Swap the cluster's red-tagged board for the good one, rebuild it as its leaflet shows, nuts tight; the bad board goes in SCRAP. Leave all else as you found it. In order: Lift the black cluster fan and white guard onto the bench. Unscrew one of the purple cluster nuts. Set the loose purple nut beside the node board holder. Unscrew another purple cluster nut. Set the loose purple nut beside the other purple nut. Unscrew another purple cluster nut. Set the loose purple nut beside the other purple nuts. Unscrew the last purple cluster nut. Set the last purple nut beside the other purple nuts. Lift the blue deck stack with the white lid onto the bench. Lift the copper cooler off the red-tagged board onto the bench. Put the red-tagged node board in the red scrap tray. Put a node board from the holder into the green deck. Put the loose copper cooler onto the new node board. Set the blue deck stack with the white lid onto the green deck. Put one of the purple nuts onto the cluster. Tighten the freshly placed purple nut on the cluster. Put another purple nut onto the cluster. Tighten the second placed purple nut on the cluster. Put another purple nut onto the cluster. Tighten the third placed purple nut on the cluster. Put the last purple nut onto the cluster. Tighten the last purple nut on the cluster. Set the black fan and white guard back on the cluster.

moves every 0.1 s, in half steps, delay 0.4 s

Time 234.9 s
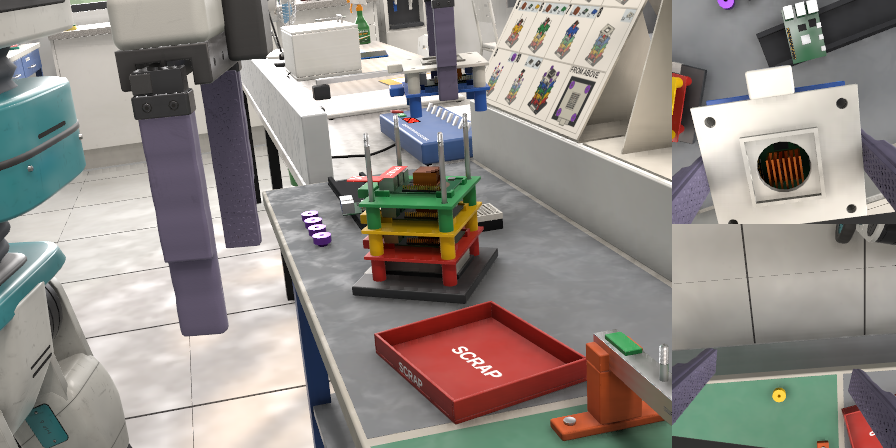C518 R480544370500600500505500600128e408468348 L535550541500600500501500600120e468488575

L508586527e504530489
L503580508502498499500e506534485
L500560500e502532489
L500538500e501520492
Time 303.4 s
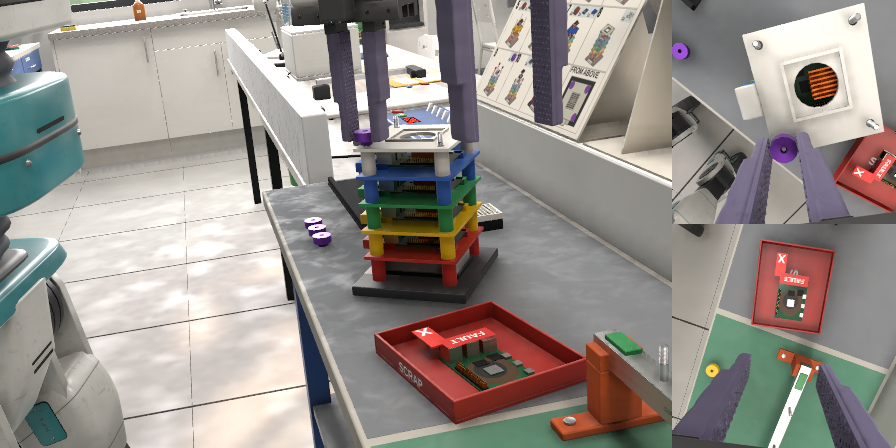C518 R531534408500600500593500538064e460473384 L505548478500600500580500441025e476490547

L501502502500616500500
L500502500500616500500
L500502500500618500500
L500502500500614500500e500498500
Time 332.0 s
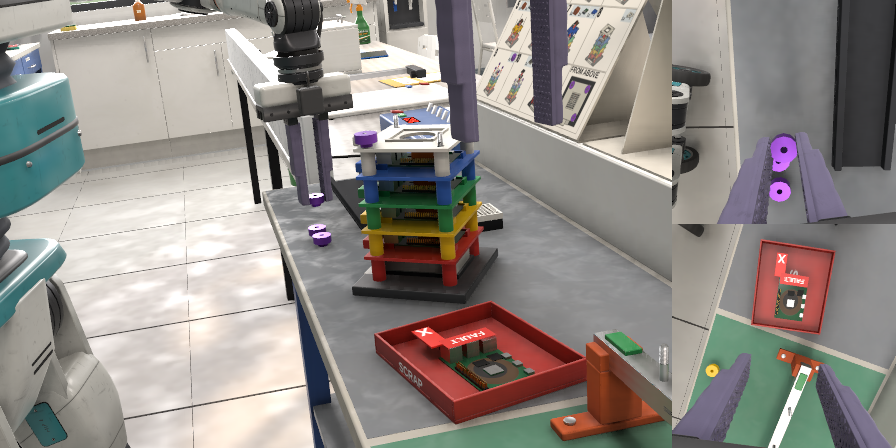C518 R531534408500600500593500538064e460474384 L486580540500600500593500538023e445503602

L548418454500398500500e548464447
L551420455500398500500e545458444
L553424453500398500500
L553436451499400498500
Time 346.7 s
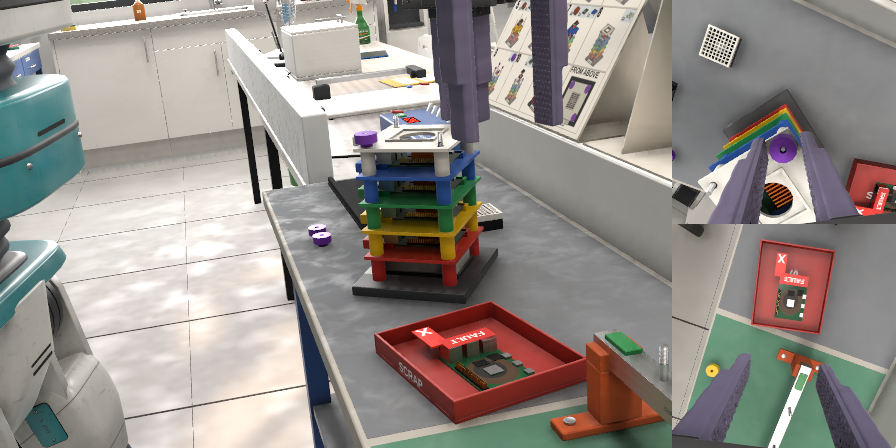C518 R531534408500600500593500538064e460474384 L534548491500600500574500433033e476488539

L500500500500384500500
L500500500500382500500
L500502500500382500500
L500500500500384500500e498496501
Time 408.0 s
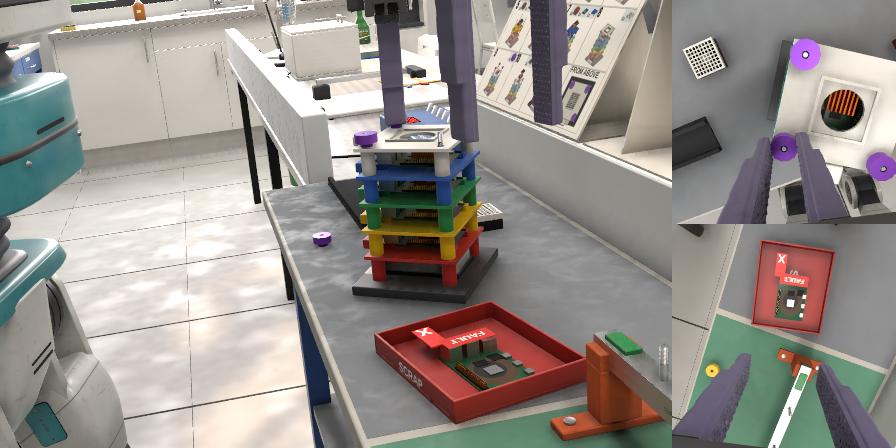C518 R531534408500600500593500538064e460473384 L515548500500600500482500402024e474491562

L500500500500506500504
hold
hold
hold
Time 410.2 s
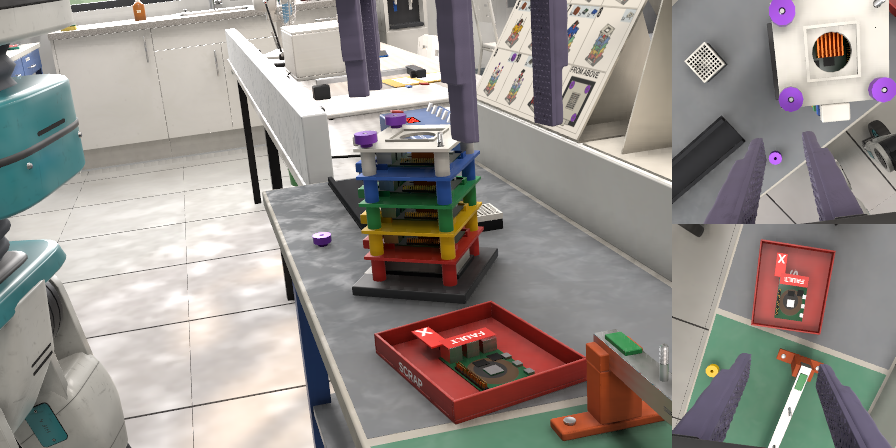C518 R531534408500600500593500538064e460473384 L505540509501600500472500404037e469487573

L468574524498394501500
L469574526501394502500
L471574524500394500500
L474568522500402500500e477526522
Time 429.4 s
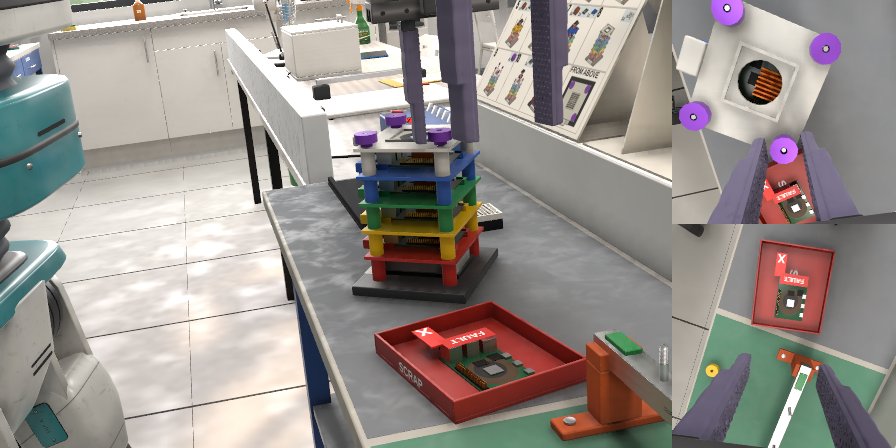C518 R531534408500600500593500538064e460473384 L524548470500600500598500520033e475487526

L500500500500384500500
L500498500500384500500
L500498500498382501500
L501500502498382501500
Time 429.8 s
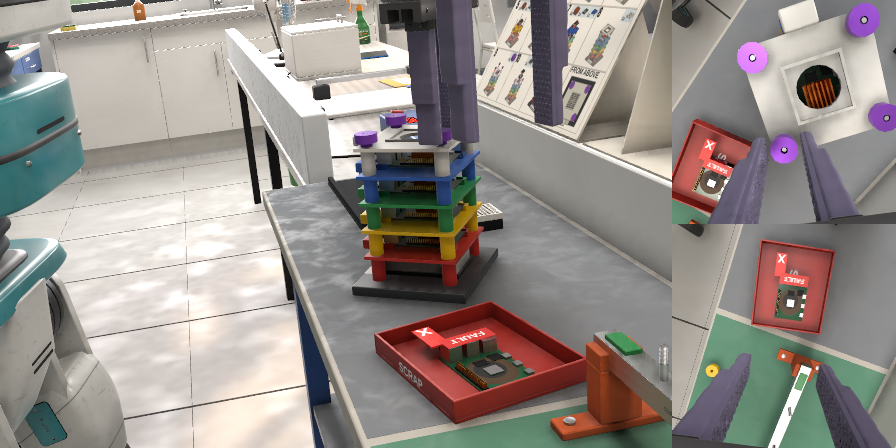C518 R531534408500600500593500538064e460473384 L524548470500600500546500589033e475488526

L501500502500384500500e499498506
L500500500500384500500
L499500498500382500500
L499502498500400500500
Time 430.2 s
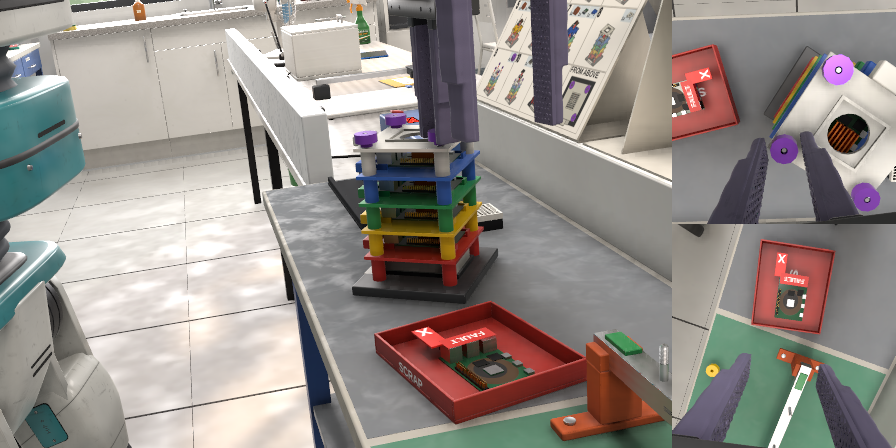C518 R531534408500600500593500538064e460473384 L524548470500600500461500592033e475487526

L500500500500448500500
L500500500500486500500
hold
L500500500
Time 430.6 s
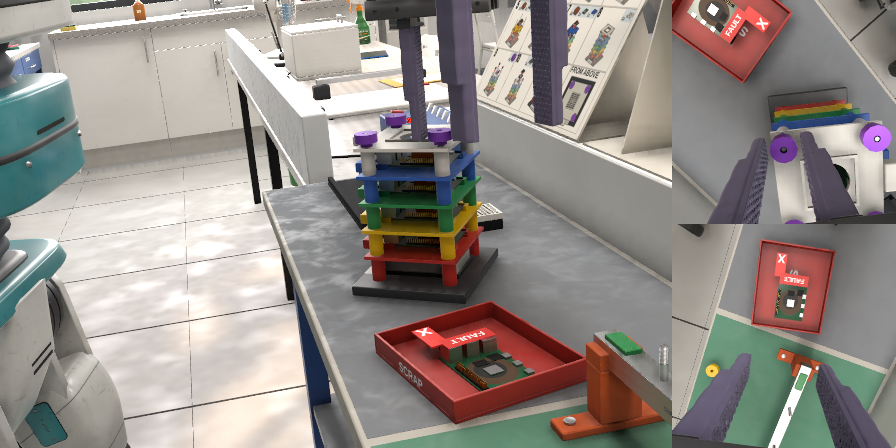C518 R531534408500600500593500538064e460473384 L524548470500600500404500530033e475488526

L500500500500500500488
hold
hold
hold
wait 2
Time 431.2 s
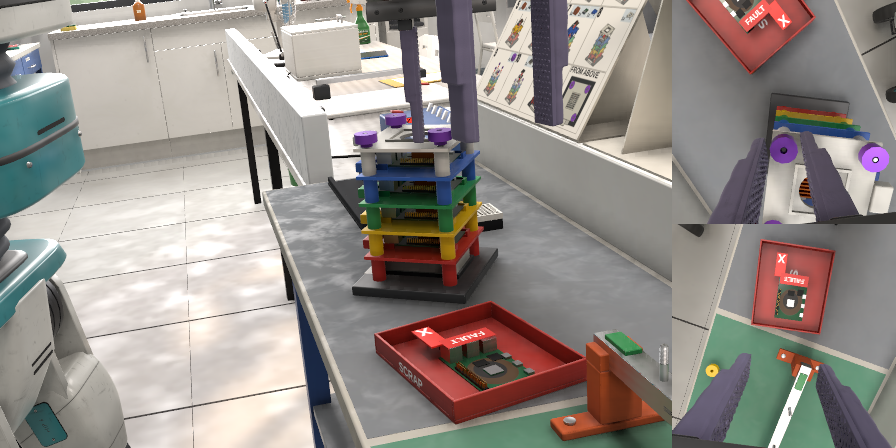C518 R531534408500600500593500538064e460473384 L524548470500600500401500516033e475488526

L500500500500518500500
L500500500500564500495e500492497
L500500500500602500500
L500500500500614500500
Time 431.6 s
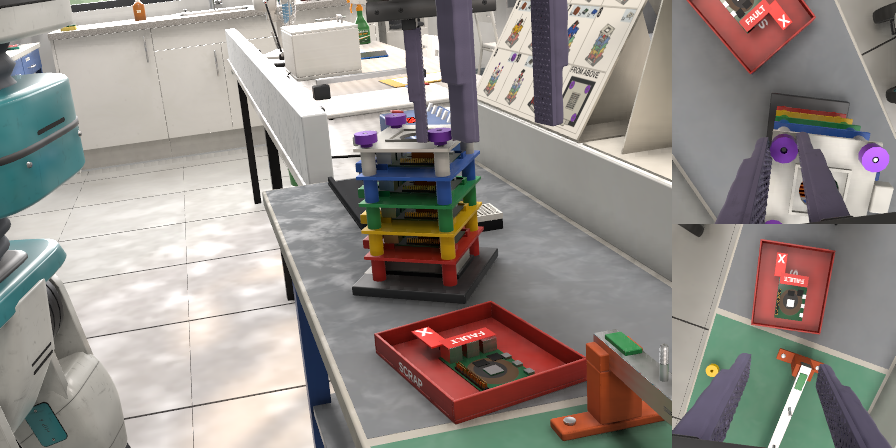C518 R531534408500600500593500538064e460473384 L524548470500600500401500516025e475488526

L500500500500616500500
L500500500500616500500e500496497
L500500500500618500500
L500498500500618500500
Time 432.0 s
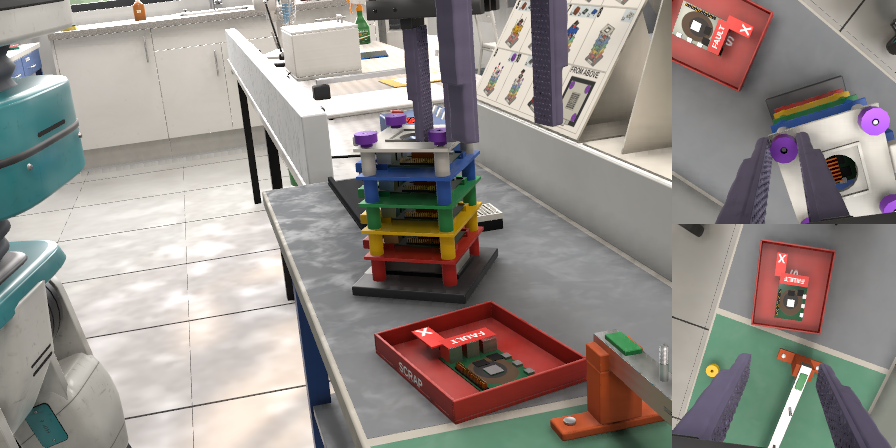C518 R531534408500600500593500538064e460473384 L524548470500600500423500564025e475487526

L500498500500616500500
L500498500500616500500e498496504
L500498500500618500500
L500498500500618500500
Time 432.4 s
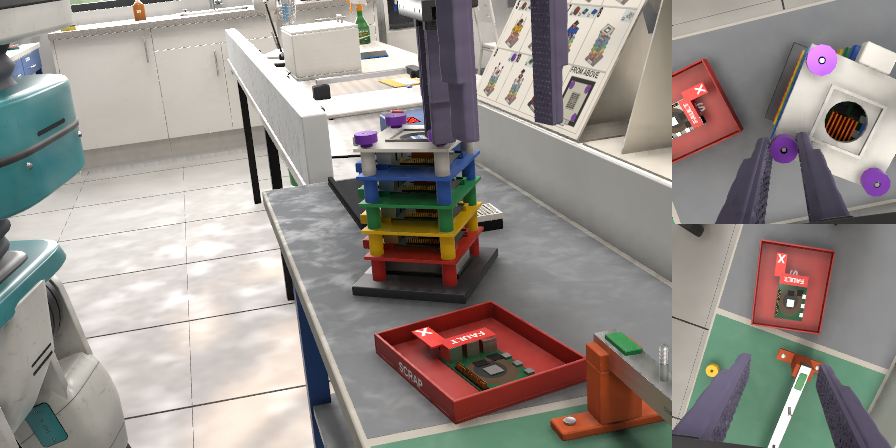C518 R531534408500600500593500538064e460473384 L524548470500600500501500600025e475487526

L500498500500616500500
L500498500500616500500e500498500
L500498500500618500500
L500498500500618500500
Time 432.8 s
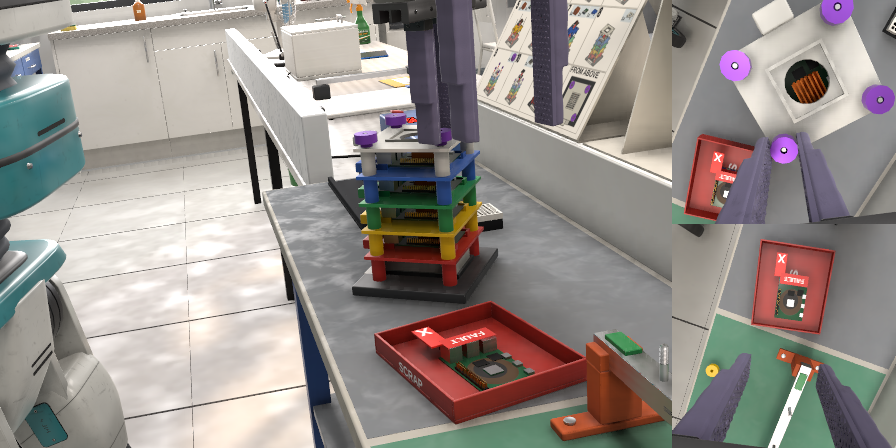C518 R531534408500600500593500538064e460473384 L524548470500600500578500563025e475487526

L500498500500616500500e500492500
L500498500500616500500
L500498500500616500500
L500498500500618500500
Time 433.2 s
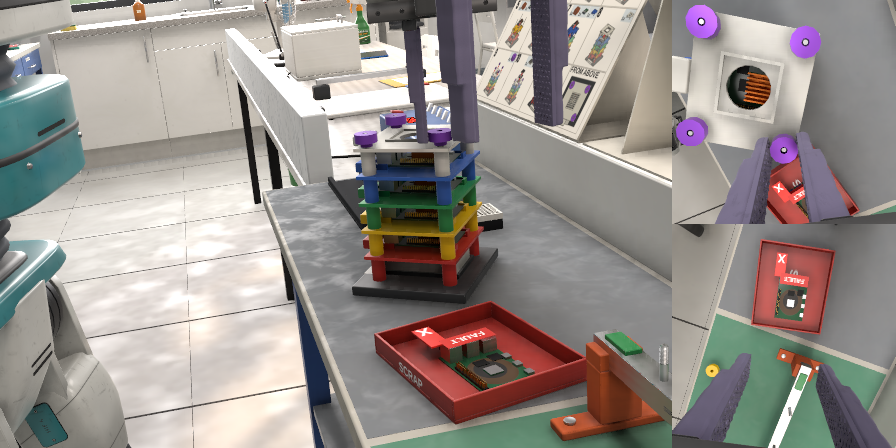C518 R531534408500600500593500538064e460473384 L524548470500600500598500480025e475487526

L500498500500618500500
L500498500500616500500e500494500
L500498500500616500500
L500498500500618500500
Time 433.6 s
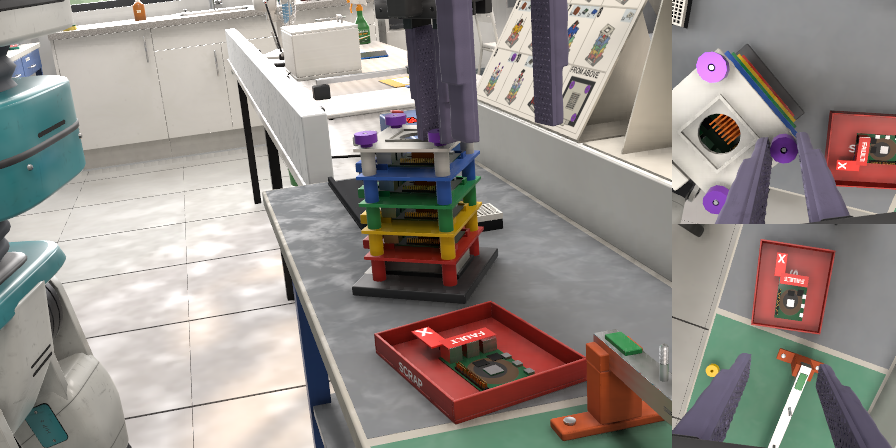C518 R531534408500600500593500538064e460473384 L524548470500600500547500412025e475487526

L500498500500600500500
L500498500500554500500
hold
hold
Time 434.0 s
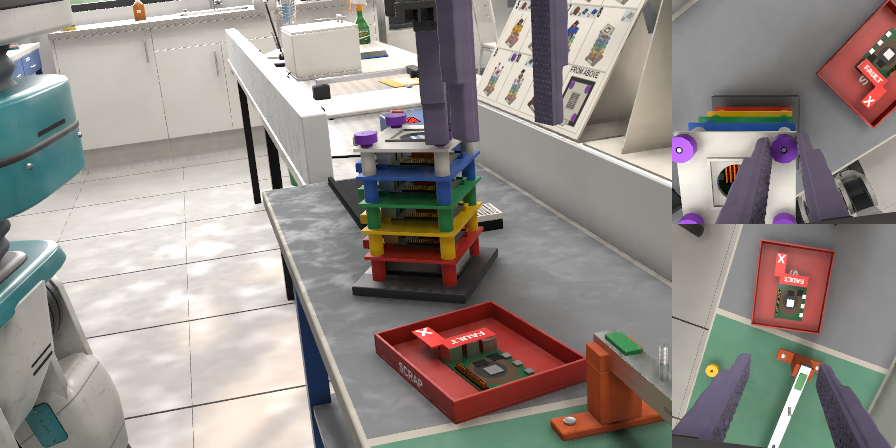C518 R531534408500600500593500538064e460473384 L524548470500600500462500408025e475487526

hold
hold
hold
L500496500
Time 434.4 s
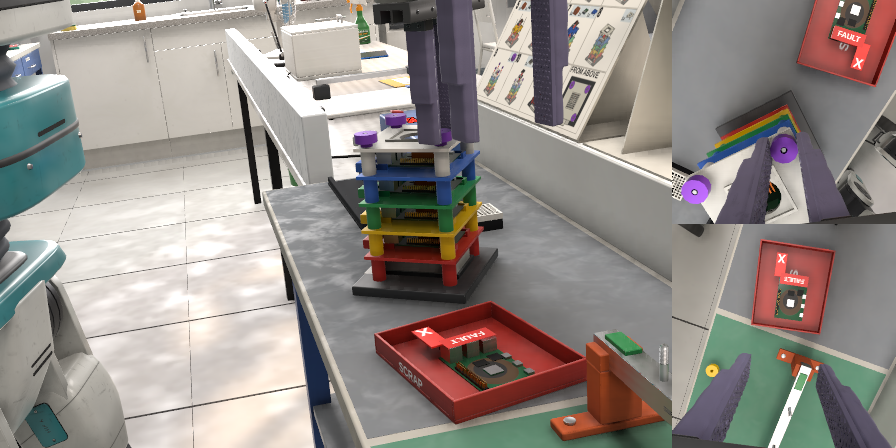C518 R531534408500600500593500538064e460473384 L524548470500600500432500426025e475488526

hold
hold
L500496500500500500514
L500496500500500500508
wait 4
L500502500500482500500
L500500500500436500500e500496500
L500500500500398500500
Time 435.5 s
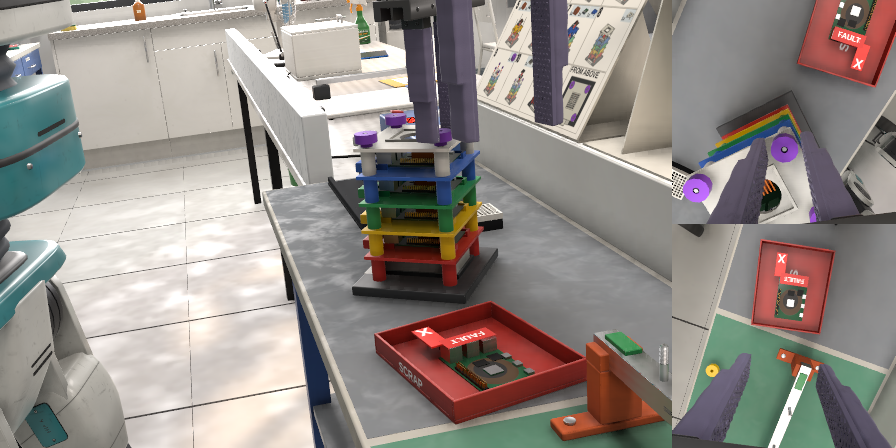C518 R531534408500600500593500538064e460473384 L524548470500600500432500426033e475487526

L501500502500386500500
L500500500500384500500e500498497
L500500500500382500500
L500498500500382500500
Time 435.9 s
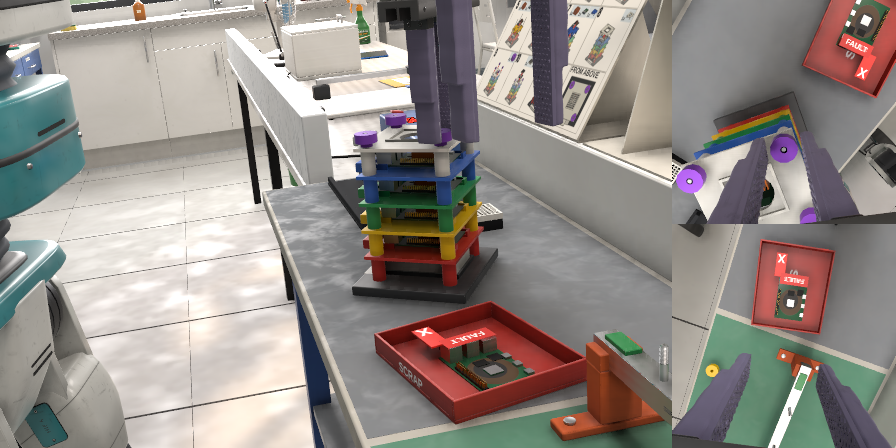C518 R531534408500600500593500538064e460473384 L524548470500600500450500414033e475487526

L498500501500384500500
L500500500500384500500e500498500
L500500500500382500500
L500500500500382500500
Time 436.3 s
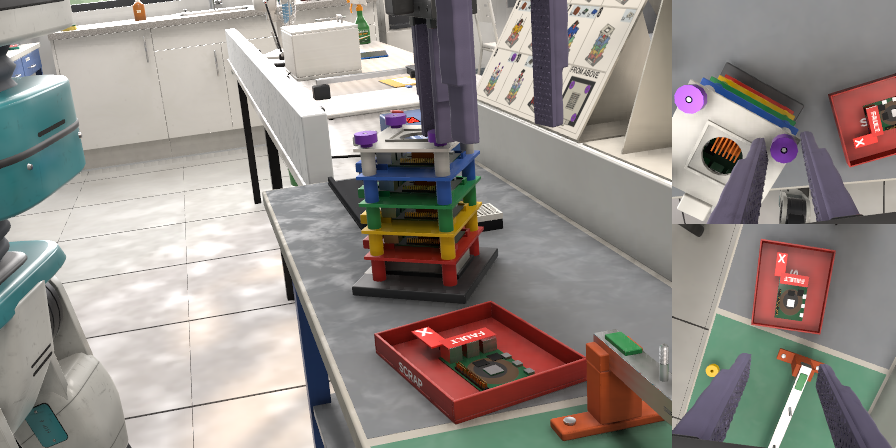C518 R531534408500600500593500538064e460473384 L524548470500600500534500406033e475487526

L498502501501384502500e498496497
L500500500500384500500
L500498500500382500500
L500498500498382501500
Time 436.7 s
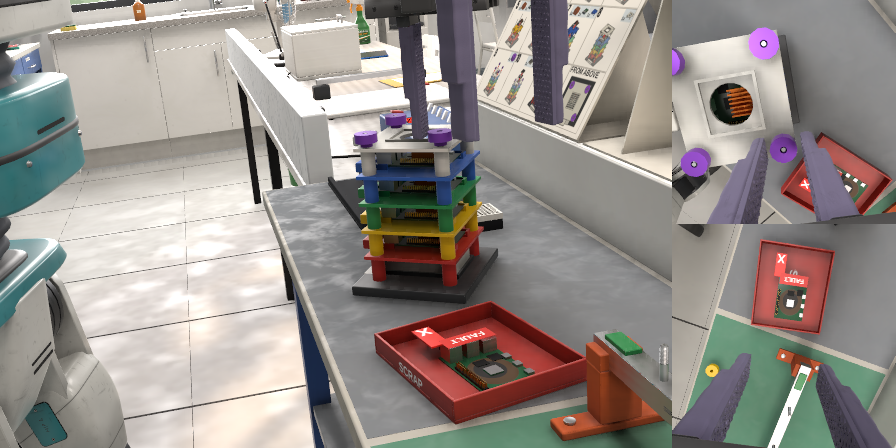C518 R531534408500600500593500538064e460472384 L524547470501600500594500467033e475487526

L500500500500384500500
L500500500500384500500e500496503
L499500498500384500500
L500500500500382500500
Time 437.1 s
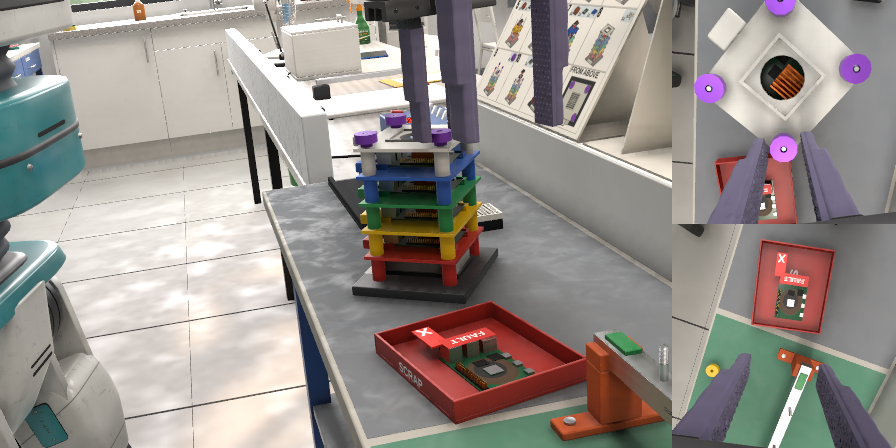C518 R531534408500600500593500538064e460473384 L524548470500600500586500552033e475487526

L500500500500382500500
L500500500500384500500e498496504
L500500500498384501500
L500500500500382500500
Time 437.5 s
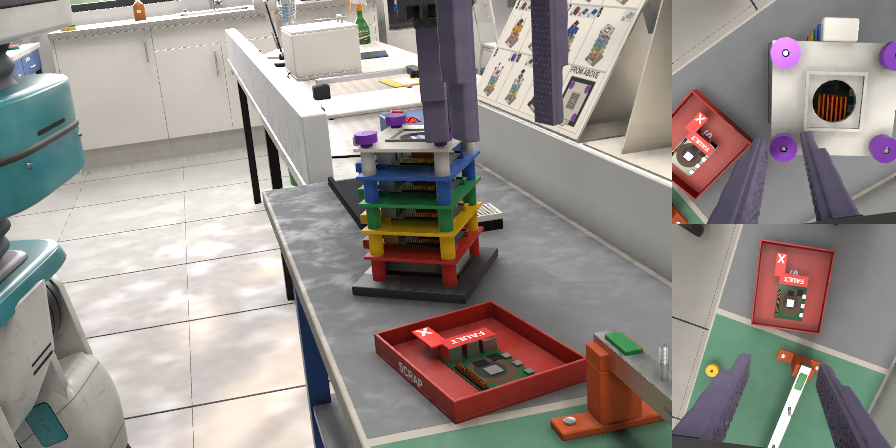C518 R531534408500600500593500538064e460473384 L524547470500600500515500599033e475487526

L500500500500382500500
L500500500500402500500e500496500
L500500500500446500500
hold
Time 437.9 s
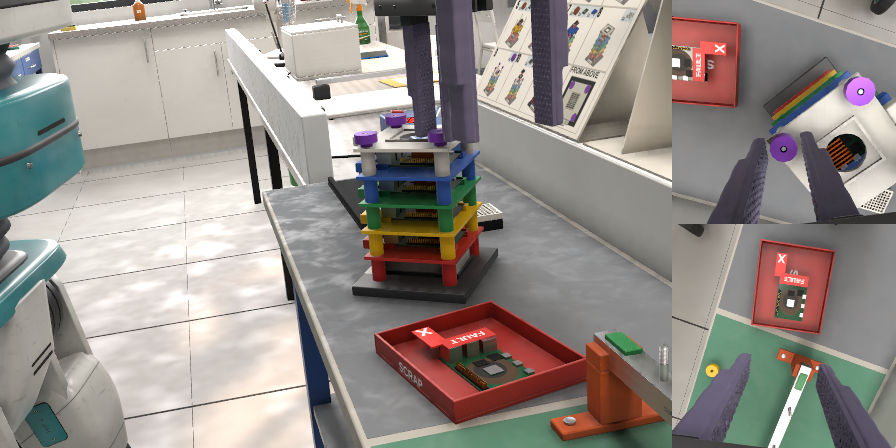C518 R531534408500600500593500538064e460473384 L524548470500600500433500574033e475487526

hold
hold
hold
hold
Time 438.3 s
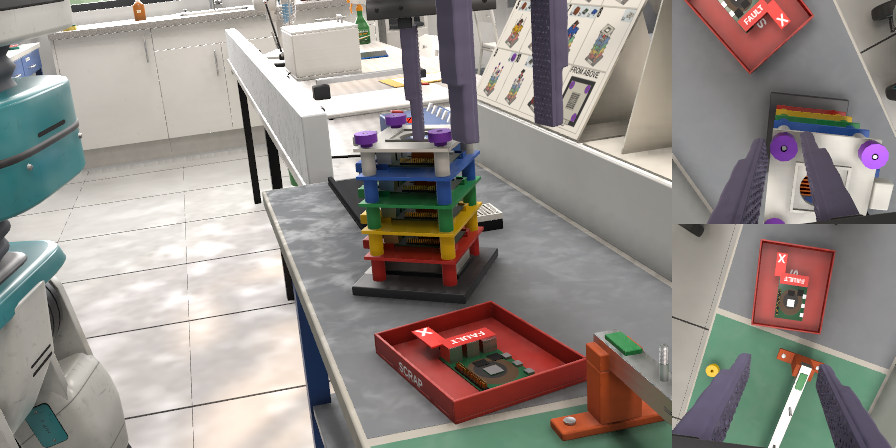C518 R531534408500600500593500538064e460473384 L524548470500600500401500515033e475487526

L501502502
hold
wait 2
L500500500500500500487
hold
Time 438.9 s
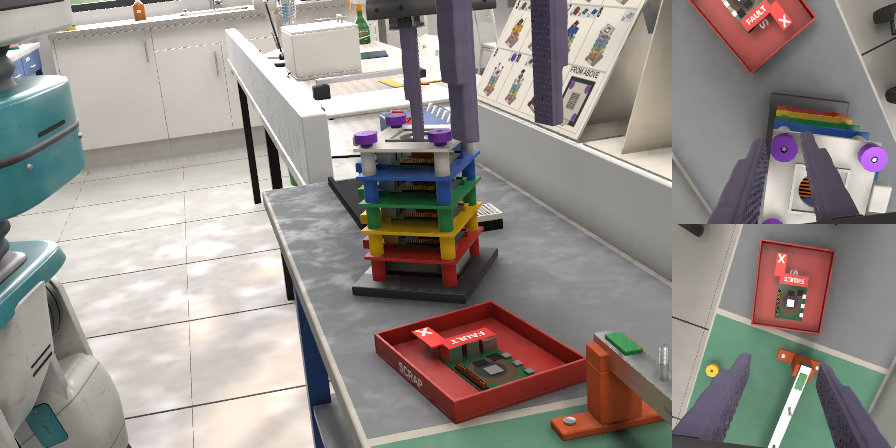C518 R531534408500600500593500538064e460473384 L524548470500600500401500515033e475487526

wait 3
L500500500
L500500500499518498500
L500500500500564500500
L500500500500602500500
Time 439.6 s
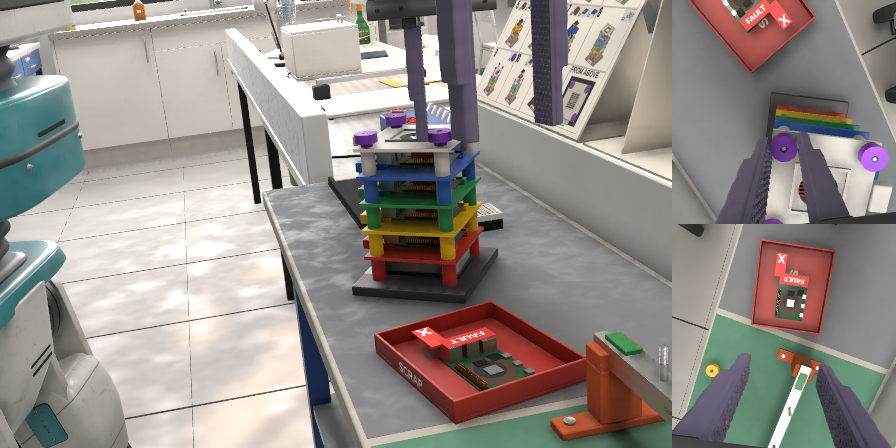C518 R531534408500600500593500538064e460473384 L524548470500600500401500515025e475487526

L500500500500614500500
L500500500500616500500e500498500
L500500500500616500500
L498500501500618500500
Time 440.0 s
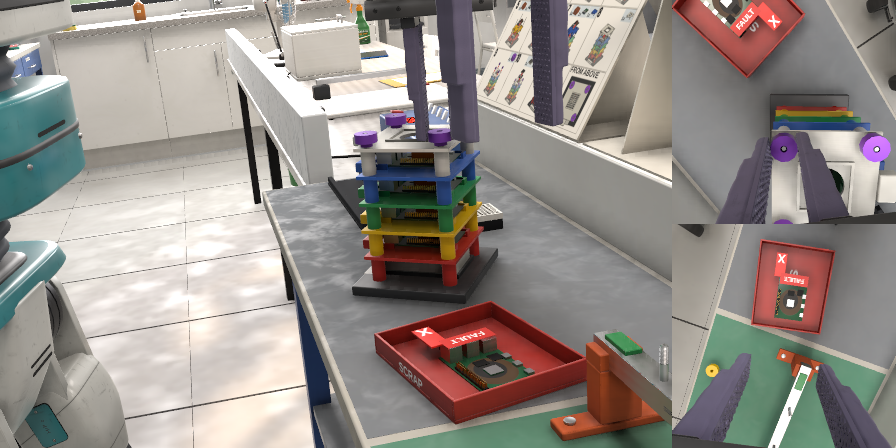C518 R531534408500600500593500538064e460473384 L524548470500600500407500536025e475487526

L498500501500618500500e500496503
L498500501500616500500
L501500502500616500500
L501500502500618500500
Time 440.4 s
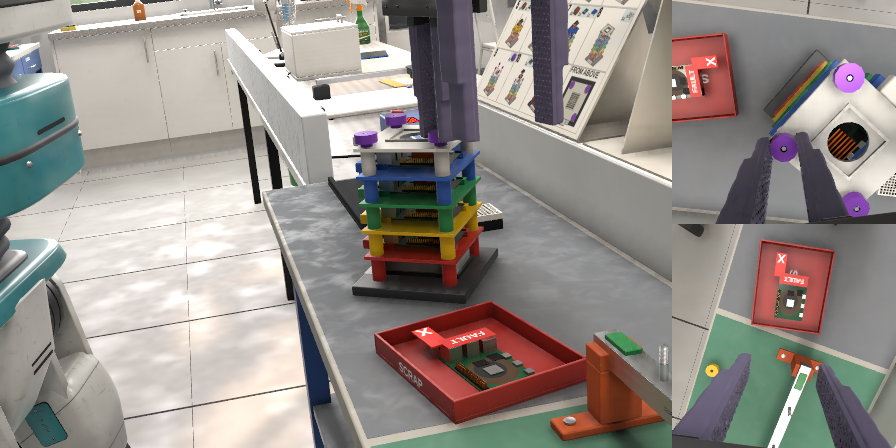C518 R531534408500600500593500538064e460473384 L524548470500600500467500594025e475487526

L501500502502618499500
L501500502502616499500e498494501
L501500502500616500500
L501500502500618500500
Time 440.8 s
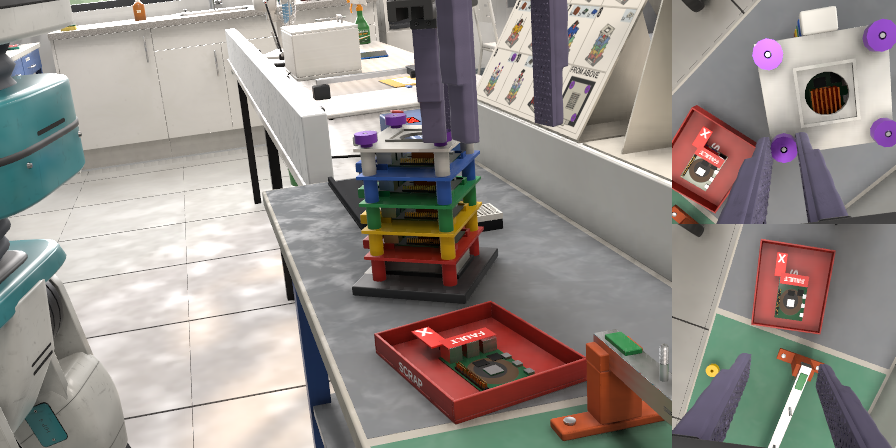C518 R531534408500600500593500538064e460473384 L524548470500600500552501585024e475487526

L501500502500618500500
L500500500500616500500e498494501
L500500500499616498500
L500500500500618500500
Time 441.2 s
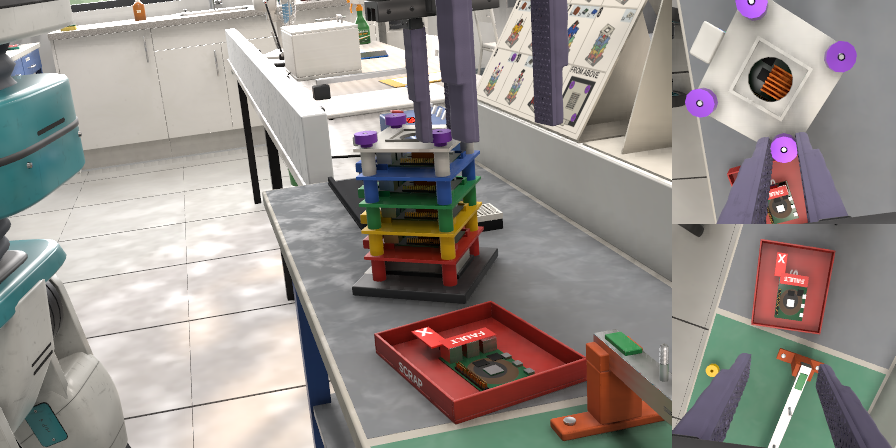C518 R531534408500600500593500538064e460473384 L524548470500600500599500514024e475487526

L501500502500618500500
L501500502500616500500
L501500502500616500500e500496503
L500500500500618500500
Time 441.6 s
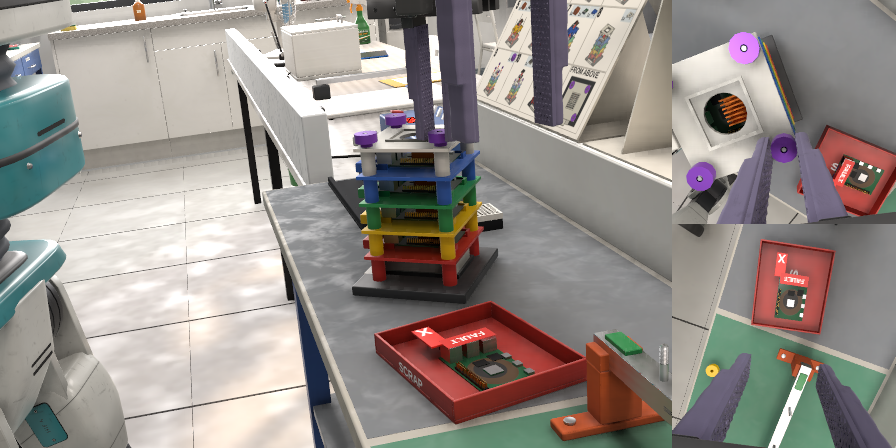C518 R531534408500600500593500538064e460473384 L524548470500600500574500432024e475487526

L500500500500618500500
L501500502500598500500
L501500502500552500500
L501500502500516500500
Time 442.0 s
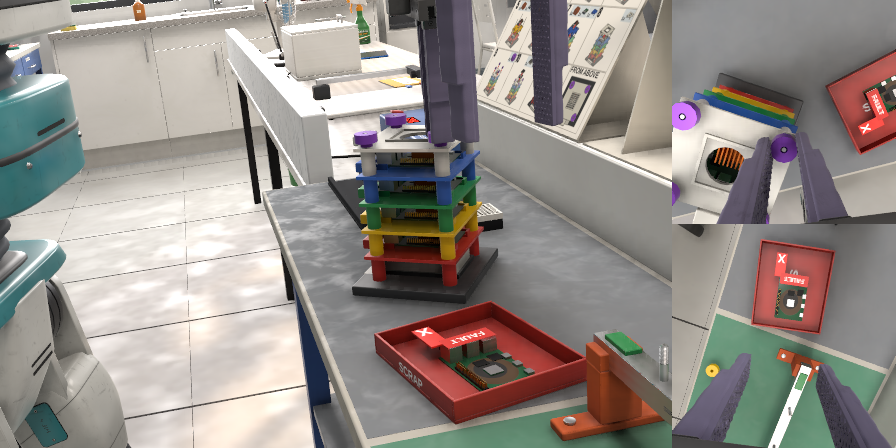C518 R531534408500600500593500538064e460473384 L524548470500600500494500400024e475487526

hold
hold
L501500502500498500515
L501500502500498500510
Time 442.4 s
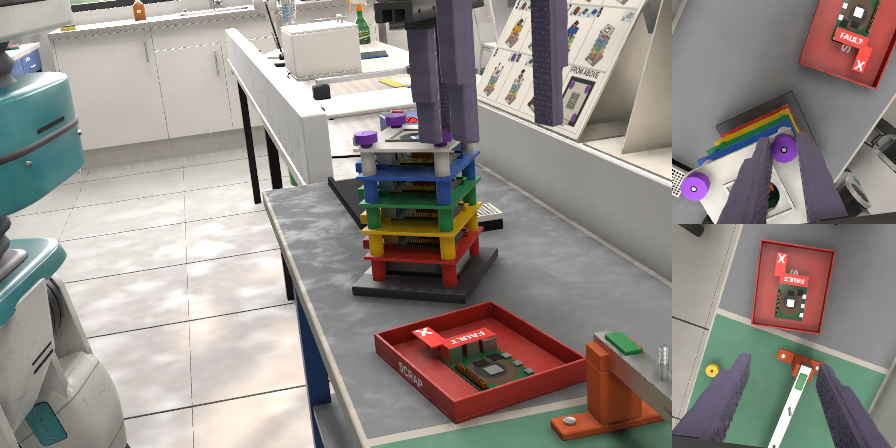C518 R531534408500600500593500538064e460473384 L524548470500600500433500425024e475487526

hold
hold
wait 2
L499500498500482500500
L499500498500436500500e498492501
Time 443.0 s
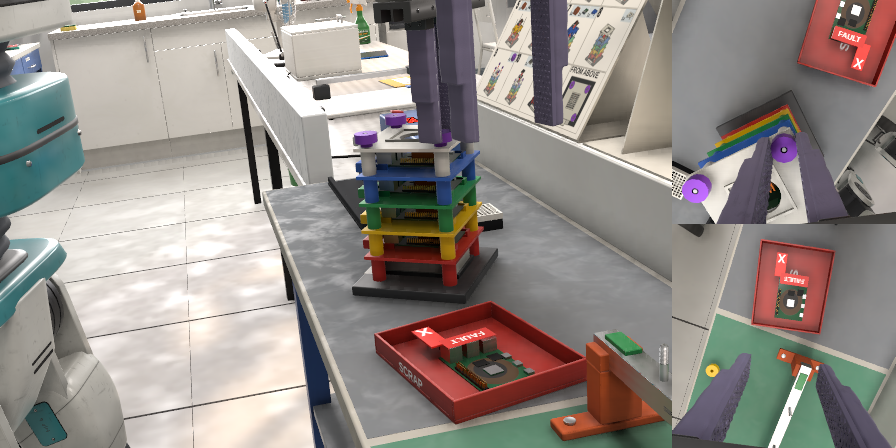C518 R531534408500600500593500538064e460473384 L524548470500600500433500426024e475487526

L499500498500400500500
L500498500500386500500
L500500500500382500500
L500500500500382500500
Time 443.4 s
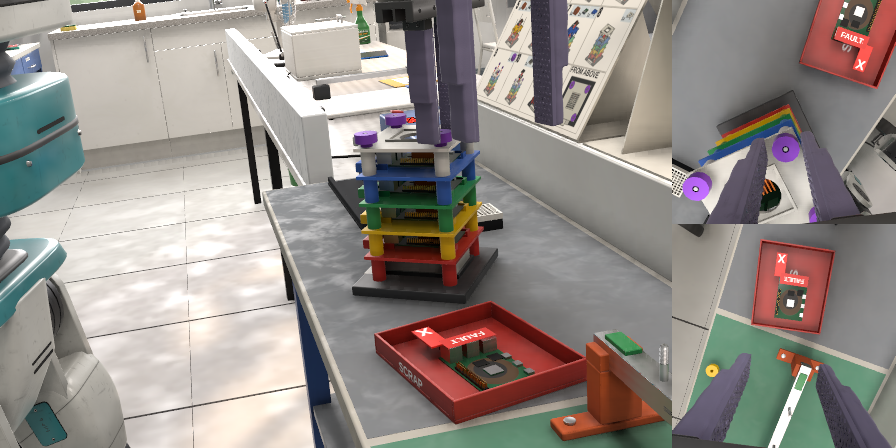C518 R531534408500600500593500538064e460473384 L525548470500600500437500422034e475487526

L500500500500384500500e498494504
L498500501500384500500
L500500500500382500500
L500500500500382500500
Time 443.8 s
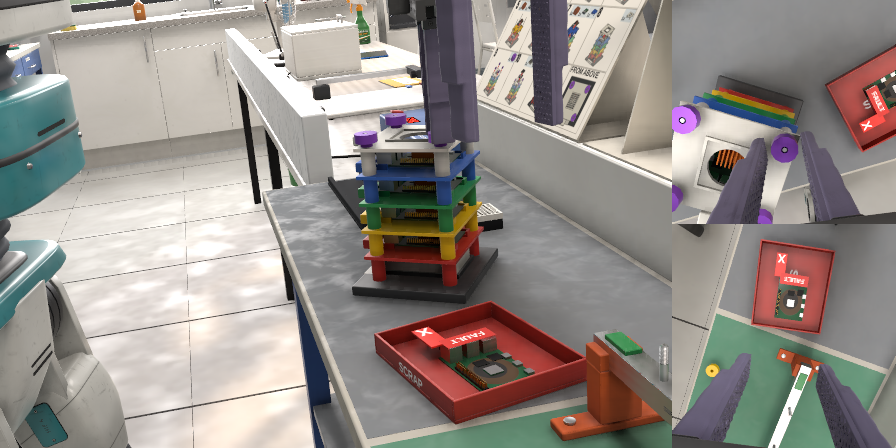C518 R531534408500600500593500538064e460473384 L524548470500600500513500401034e475487526

L500500500500382500500
L500500500500382500500e500498500
L500500500500384500500
L500498500500384500500
